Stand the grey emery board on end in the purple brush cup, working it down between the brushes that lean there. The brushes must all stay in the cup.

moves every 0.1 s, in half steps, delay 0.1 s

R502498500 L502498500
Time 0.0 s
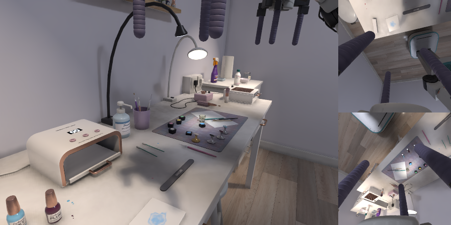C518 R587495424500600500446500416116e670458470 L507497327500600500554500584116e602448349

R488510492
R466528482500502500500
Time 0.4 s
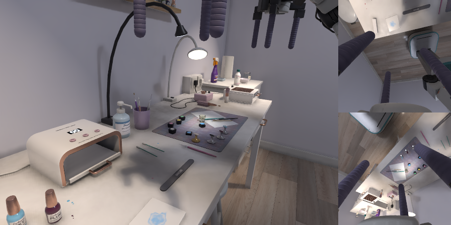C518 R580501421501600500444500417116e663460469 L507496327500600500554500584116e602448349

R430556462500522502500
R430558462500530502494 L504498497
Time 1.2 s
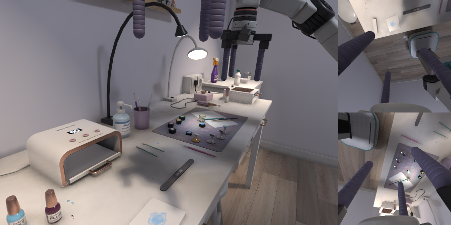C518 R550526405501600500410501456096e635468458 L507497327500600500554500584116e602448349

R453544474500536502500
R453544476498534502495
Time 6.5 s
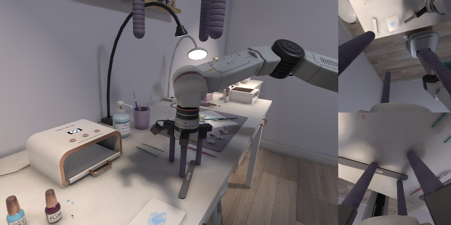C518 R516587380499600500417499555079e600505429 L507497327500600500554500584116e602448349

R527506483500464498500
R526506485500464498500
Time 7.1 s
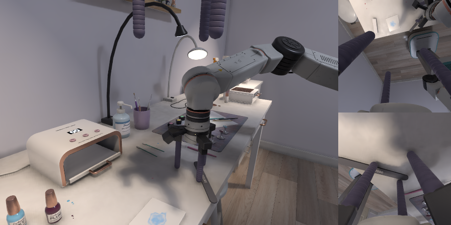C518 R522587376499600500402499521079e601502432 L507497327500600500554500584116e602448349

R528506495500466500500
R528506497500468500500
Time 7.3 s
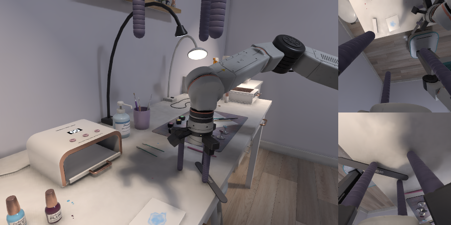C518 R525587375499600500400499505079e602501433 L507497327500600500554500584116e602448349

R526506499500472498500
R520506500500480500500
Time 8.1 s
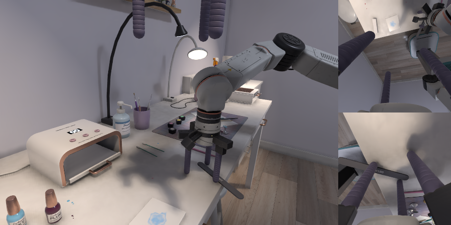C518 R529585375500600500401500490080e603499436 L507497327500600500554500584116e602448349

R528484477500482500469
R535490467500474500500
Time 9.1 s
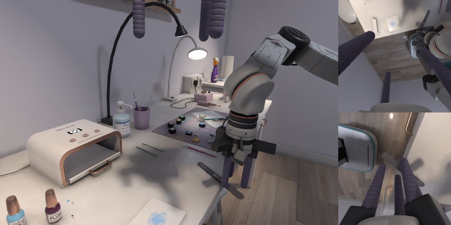C518 R546585358500600501413500451040e604496433 L507497327500600500554500584116e602448349

R506524497
R502524500
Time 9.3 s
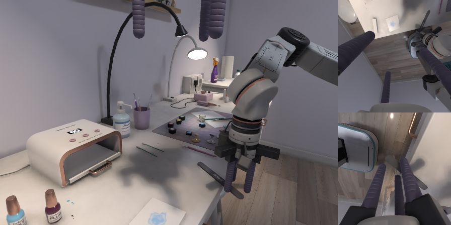C518 R547588357500600500413500451040e603497433 L507497327500600500554500584116e602448349

R500522502
R502512502
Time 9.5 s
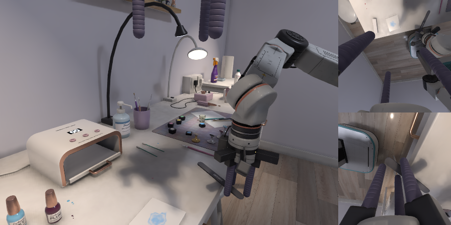C518 R547590357500600500413500451040e603499433 L507497327500600500554500584116e602448349

hold
R502498500
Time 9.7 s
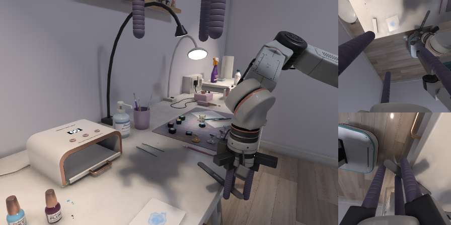C518 R547591357500600500413500451040e603499433 L507497327500600500554500584116e602448349

R502498500500500500460
hold
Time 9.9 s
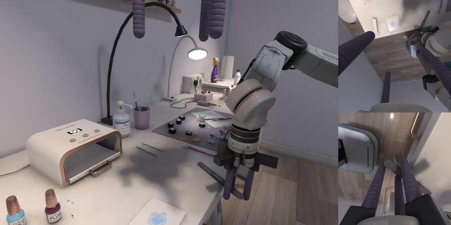C518 R547591357500600500413500451040e603499433 L507497327500600500554500584116e602448349

hold
hold
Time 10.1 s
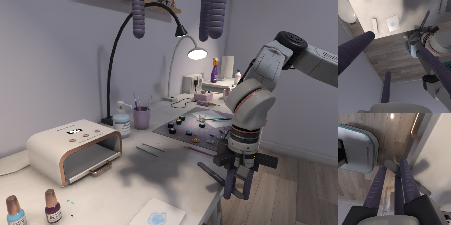C518 R547591357500600500413500451029e603499433 L507497327500600500554500584116e602448349

hold
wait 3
R500480502e504488497
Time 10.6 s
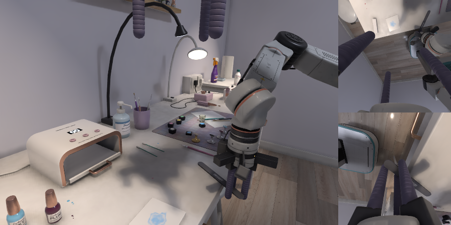C518 R547591357500600500413500451029e603499433 L507497327500600500554500584116e602448349

R498462502e508480499
R491456508e508482501
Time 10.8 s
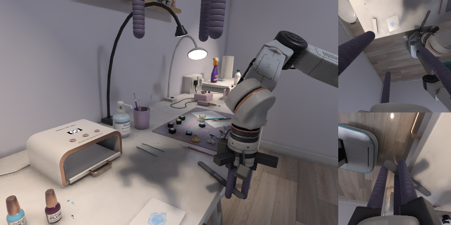C518 R546587358500600500413500451029e604496433 L507497327500600500554500584116e602448349

R484462513
R488476510
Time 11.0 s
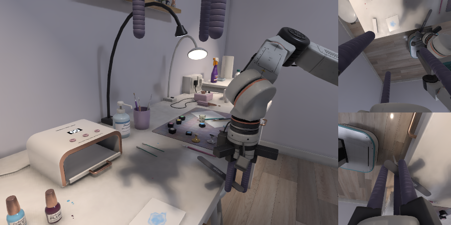C518 R545584359500600500413500451029e604495433 L507497327500600500554500584116e602448349

L502498502
hold
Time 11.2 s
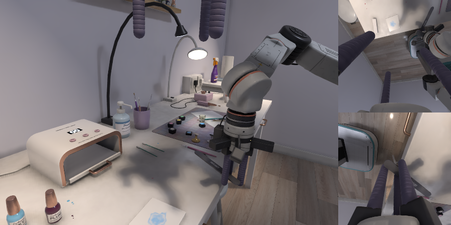C518 R543582359500600500413500451029e605494433 L507497327500600500554500584116e602448349

R504498499
R502494502
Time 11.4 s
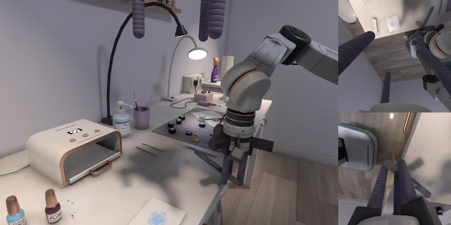C518 R543582359500600500413500451029e605494433 L507497327500600500554500584116e602448349

R493470507495506505500
R484448515490512510500
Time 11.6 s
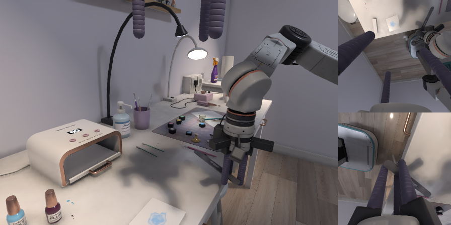C518 R543581360500600500413500451029e605493434 L507497327500600500554500584116e602448349

R481444522486518513500
R478450524482522515500
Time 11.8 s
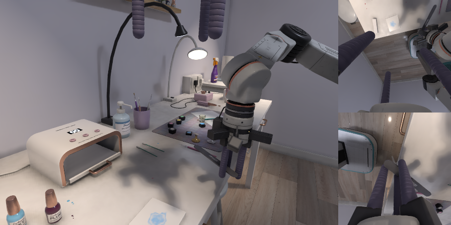C518 R541574361495600495410493457029e608491439 L507497327500600500554500584116e602448349

R478458524481524518500
R479464522481524520500
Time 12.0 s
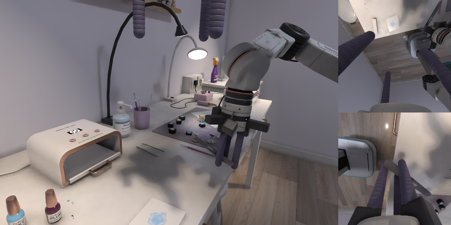C518 R538569364488599489407485466029e610491446 L507497327500600500554500584116e602448349

R480466524481524520500
R478466526481524518500
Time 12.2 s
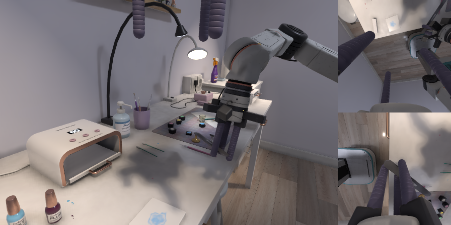C518 R535565367477596482406474479029e613491453 L507497327500600500554500584116e602448349

R477466530481524518500
R475468533481524520500
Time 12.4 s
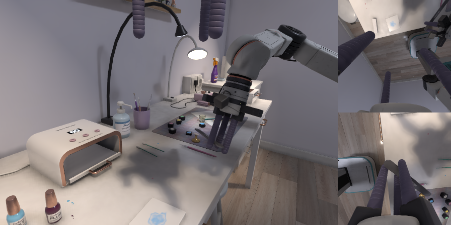C518 R533562370471593479406468487029e616491458 L507497327500600500554500584116e602448349

R476468535479524520500
R474468535479524520500
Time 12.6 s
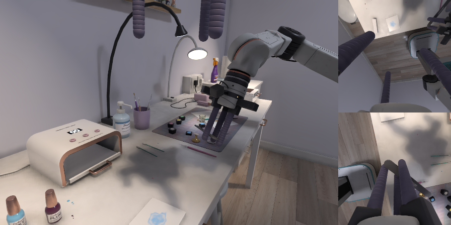C518 R530559373462589475408461499029e620492464 L507497327500600500554500584116e602448349

R474468537481524518500
R472468539481524518500
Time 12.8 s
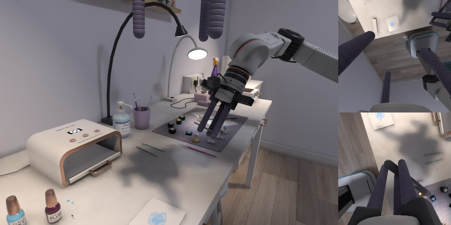C518 R527555378453584472412454511029e623494469 L507497327500600500554500584116e602448349

R473470541481524520500
R473470543481526520500e528506534
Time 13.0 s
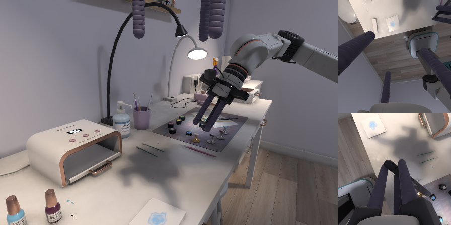C518 R522551383443577471418449525029e626495474 L507497327500600500554500584116e602448349

R473470545481526520500
R473470545481524520500
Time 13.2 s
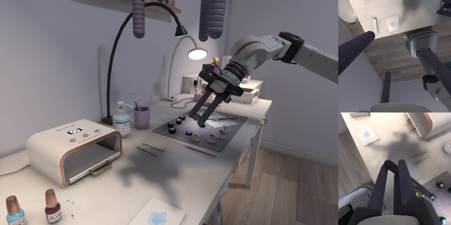C518 R519548388435570472425445537029e629495477 L507497327500600500554500584116e602448349

R472472546481524520500
R472472546481524518500
